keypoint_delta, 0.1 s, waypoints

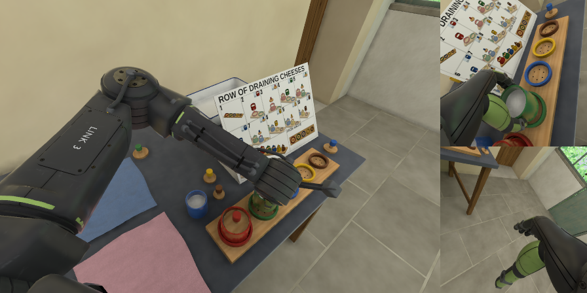R 581 384 -128, 0 100 0, 31 0 95, 96, tips 15 -12 123, 21 106 124, 4 106 125, -13 107 122, -28 104 102. L 128 477 301, 0 100 0, -17 0 -99, 63, tips 15 -9 125, 23 -87 126, 6 -87 125, -10 -42 59, -21 -41 53. Base. Head 18 45. Camera 574, 0 71 71, 100 0 0

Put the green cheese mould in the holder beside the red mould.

R499500500501499499501499499 L500516499502499514496499484t501494500i500503500m500502500r500500500l500500500 B500500500 E496499
